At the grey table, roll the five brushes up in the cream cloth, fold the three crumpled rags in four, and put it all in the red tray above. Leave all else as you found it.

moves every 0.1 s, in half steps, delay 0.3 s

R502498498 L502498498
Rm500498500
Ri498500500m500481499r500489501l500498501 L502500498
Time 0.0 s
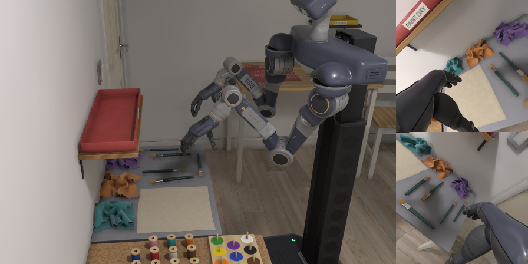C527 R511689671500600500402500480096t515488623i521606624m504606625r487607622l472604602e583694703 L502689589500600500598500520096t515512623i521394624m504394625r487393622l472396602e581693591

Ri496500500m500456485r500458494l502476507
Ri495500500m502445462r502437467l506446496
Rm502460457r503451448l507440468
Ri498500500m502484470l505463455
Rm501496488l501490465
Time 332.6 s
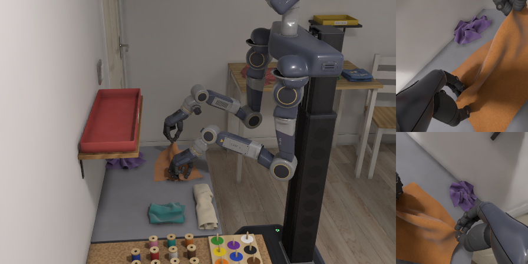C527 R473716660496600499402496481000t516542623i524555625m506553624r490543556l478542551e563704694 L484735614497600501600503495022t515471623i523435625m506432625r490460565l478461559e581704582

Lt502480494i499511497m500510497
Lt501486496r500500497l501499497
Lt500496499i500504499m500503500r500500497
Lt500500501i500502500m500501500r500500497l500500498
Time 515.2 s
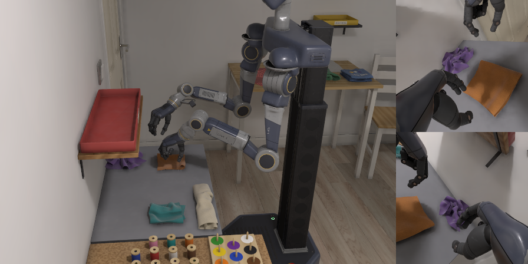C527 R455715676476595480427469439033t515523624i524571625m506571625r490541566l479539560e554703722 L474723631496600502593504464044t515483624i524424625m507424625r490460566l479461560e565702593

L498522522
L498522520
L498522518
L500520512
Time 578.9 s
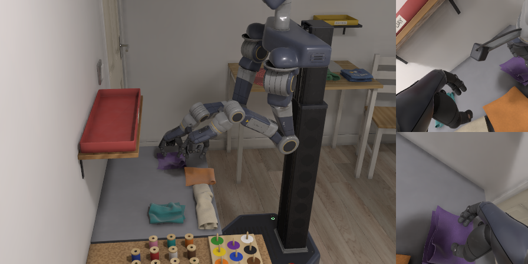C527 R472730648497600501401497517044t515518624i524576625m507576625r490541566l479539560e545700704 L497703601483598498598517509040t515480625i524425626m506425626r490460566l478461560e591700627

R502510502
R502508500
R502508500
hold
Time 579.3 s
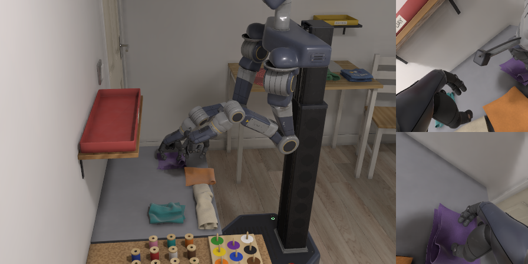C527 R472733648498600501402497517044t515518624i524576625m507576625r490541566l479539560e546701704 L497703601483598498598517509040t515480625i524425626m506425626r490460566l478461560e591700627

hold
R504502506500488500500
R508502512500478500500
R512502514500474500500t500499500
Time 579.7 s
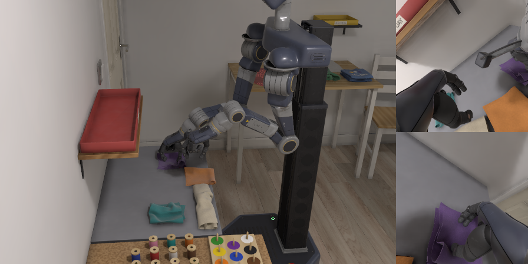C527 R472734648497600501402497517044t515518624i524576625m507576625r490541566l479539560e546701704 L497703601483598498598517509040t515480625i524425626m506425626r490460566l478461560e591700627

R512502514500474500500t500499501
R512500514500474500500
R510502514500474500500t499498501
R512502514500472500500
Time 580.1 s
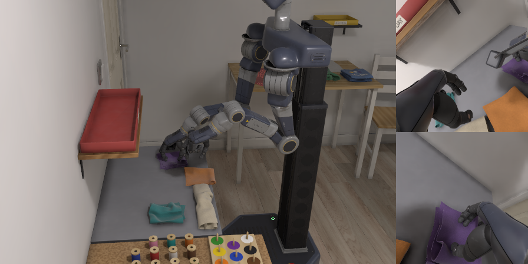C527 R473734650497600500400497499043t516518624i524577625m507577625r490541566l479539560e551702708 L497703601483598498598517509040t515480625i524425626m506425626r490460566l478461560e591700627

R514502514500472500500
R516502512500472502500t498498500
R516502508500470502500
R518502506500470500500
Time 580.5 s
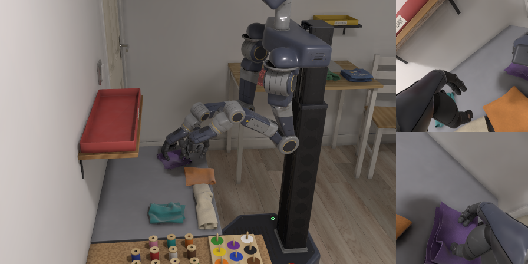C527 R475734652498600500402498481044t516518625i524576625m507577625r490541566l479539560e555703711 L497703601483598498598517509040t515480625i524425626m506425626r490460566l478461560e591700627

R520502506500470500500
R520502506500470500500
R520502506500468500500t499497499
R520502506500468500500
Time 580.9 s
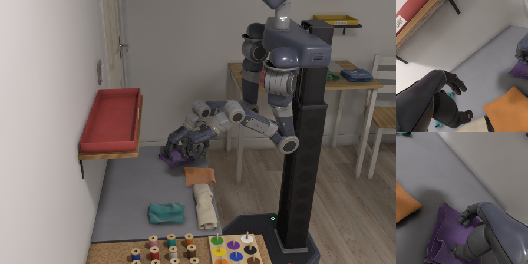C527 R479734654497600499409497458044t515518625i524576625m507577625r490541566l479539560e562704714 L497703601483598498598517509040t515480625i524425626m506425626r490460566l478461560e591700627

R522502506500470500500
R520502504500470500500
R520502504500468500500
R520502504500470500500t500499501
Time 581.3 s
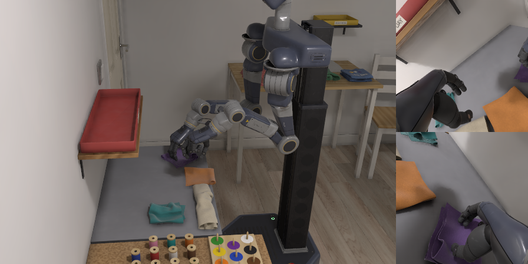C527 R482734655497600499420497440044t514517624i524576625m507577625r490541566l479539560e565704714 L497703601483598498598517509040t515480625i524425626m506425626r490460566l478461560e591700627

R522500502500472500500t501505500i500498500m500497499r500500499l500500499
R524502500500472498500t502509499i500496500m500495499r500500497l501500497
R524502500500472498500
R524500496500474500500t501504500r500500497l501500497
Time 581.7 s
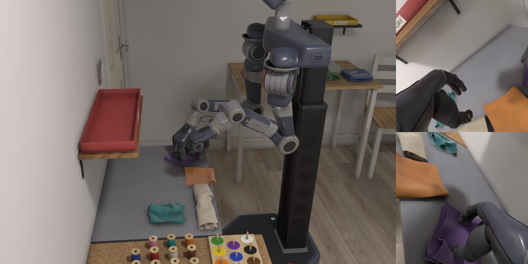C527 R487734655497600498438497422043t514518624i523576625m507576625r490541566l479539560e567704715 L497703601483598498598517509040t515480625i524425626m506425626r490460566l478461560e591700627

R524500494500474500500t500500501r500500497l500500498
R526500494500474500500t500498501i500499500m500499501
R524500496500476500500r500501499l500501499
R524502496500478500500i500499500l500501500
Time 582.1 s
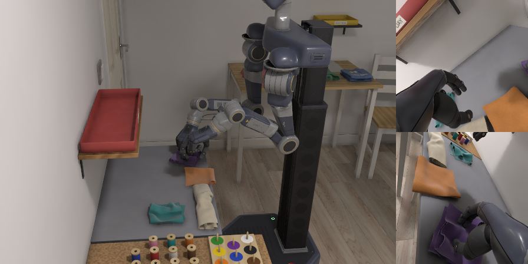C527 R492734655498600498455498411032t515525623i523573625m507572624r490540562l479539556e567704715 L497703601483598498598517509040t515480625i524425626m506425626r490460566l478461560e591700627

R522502494500478498500i500499500r500500501l500500501
R522502492500480498500r500500502l500500502
R520502492500484500500
R518502492500488500500r500500502
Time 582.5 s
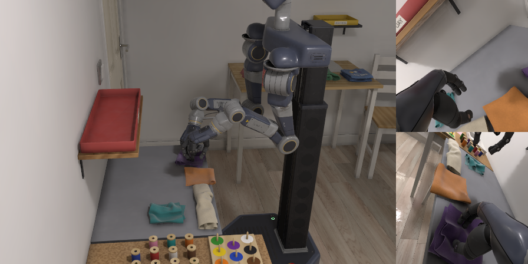C527 R496734654498600498470498405032t514524624i523572625m507571625r490541561l479540555e567704715 L497703601483598498598517509040t515480625i524425626m506425626r490460566l478461560e591700627

R516502492500490498500t501499500l500500501
R512502496
R506502498498498500500
hold
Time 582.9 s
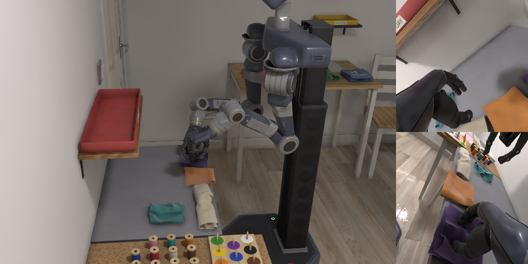C527 R500734652499600498481498402033t514523624i523572625m507571625r490541563l479540557e567704715 L497703601483598498598517509040t515480625i524425626m506425626r490460566l478461560e591700627

R502502500500500500500r500500501l501499501
hold
R504502500500496500500t501498500i500501500m500502500
R508500502500492500500t501496500i500503500m500504500r500500501l500500501
R510500502500490500500t501494501i500506500m500507500
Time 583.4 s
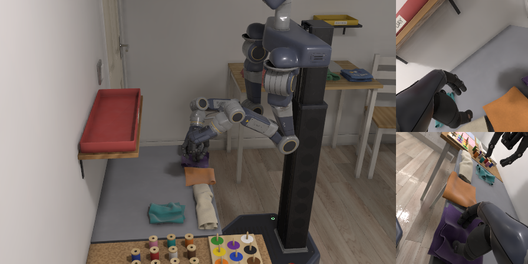C527 R500734652499600497483497401034t514523624i523572625m507571625r490541564l479540558e567704715 L497703601483598498598517509040t515480625i524425626m506425626r490460566l478461560e591700627

R508500502500490500500m500505500
R508502502500490500500t501494501i500504500m500504500
R508502502500490500500t501493500m500503500
R508502504500490500500
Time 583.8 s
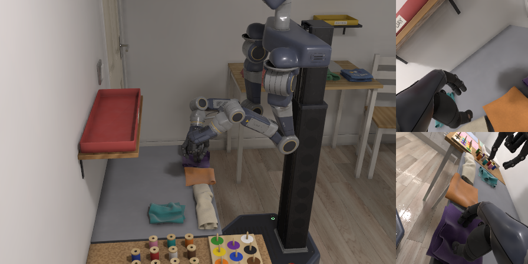C527 R502734652499600498488497401040t514520624i523575625m507575625r490541565l479539559e566704715 L497703601483599498598517509040t515480625i524425626m506425626r490460566l478461560e590700627

R508502504500492500500t501494500
R506500502500496498500
Rt501495501
Ri501501501
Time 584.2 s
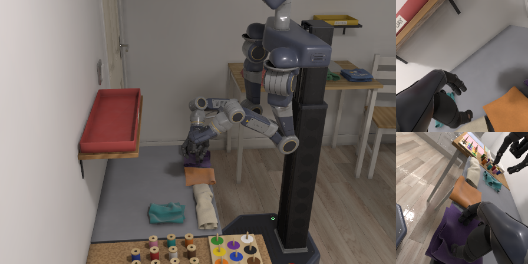C527 R503734652499600498497498400049t515515624i523578625m507579625r490541566l479539559e566704714 L497703601483598498598517509040t515480625i524425626m506425626r490460566l478461560e591700627

hold
Rt501498500
Ri500501500
Rt501499500
R500494502
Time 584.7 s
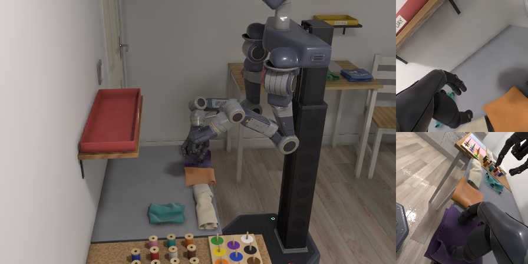C527 R504734652500600498498498400051t515513625i524579626m507579625r490541566l479539559e565704714 L497703601483598498598517509040t515480625i524425626m506425626r490460566l478461560e591700627

R502486502t501499500
R502480502t500501500
R500478502
R500478506500502502500t499502500
R500478512498506502500t499500500i500499500
R500476520496514500500t500505500i500497500m500498500
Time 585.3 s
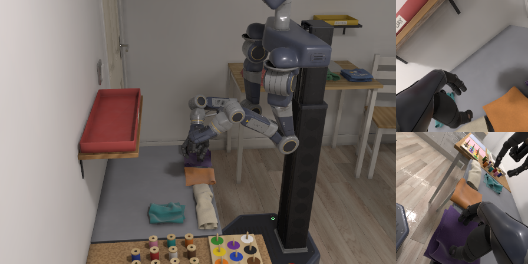C527 R504731653500600498498498400052t516512625i524580626m507579625r490541566l479539559e564704714 L497703601483599498598517509040t515480625i524425626m506425626r490460566l478461560e590700627

R498474528496522500500t500501500i500499500m499500500
R498474534496526502500t500506500i500497500m500498500
R500472538496530502500t500501500i500500499
R500472540494532502500
